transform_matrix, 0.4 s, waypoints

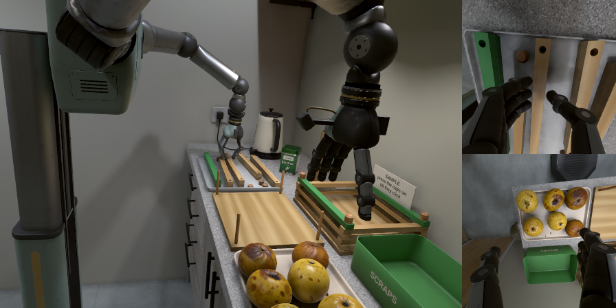R 505 -453 302, 0 0 -100, 0 100 0, 126, tips 0 -75 145, 23 74 147, 0 74 147, -23 74 147. L 503 473 51, -7 0 -100, 100 1 -7, 23, tips 0 21 145, 23 -19 147, 0 -19 147, -23 -19 147. Base. Camera 198 -934 521, 21 93 -31, 98 -19 8
right matrix: -1.000 0.000 -0.002 0.505 0.000 1.000 0.000 -0.453 0.002 0.000 -1.000 0.302; gripper: 0.126; thumb: 0.000 -0.075 0.145; index: 0.023 0.074 0.147; middle: 0.000 0.074 0.147; ring: -0.023 0.074 0.147
left matrix: -0.014 0.997 -0.073 0.503 1.000 0.014 -0.002 0.473 -0.001 -0.073 -0.997 0.051; gripper: 0.023; thumb: 0.000 0.021 0.145; index: 0.023 -0.019 0.147; middle: 0.000 -0.019 0.147; ring: -0.023 -0.019 0.147
base: 0.000 0.000 0.000

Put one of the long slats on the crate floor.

right matrix: -1.000 0.000 -0.002 0.504 0.000 1.000 0.000 -0.453 0.002 0.000 -1.000 0.302
left matrix: -0.015 0.997 -0.073 0.502 1.000 0.014 -0.002 0.473 -0.001 -0.073 -0.997 0.047; gripper: 0.010; thumb: 0.000 0.015 0.143; index: 0.023 -0.015 0.145; middle: 0.000 -0.015 0.145; ring: -0.023 -0.015 0.145
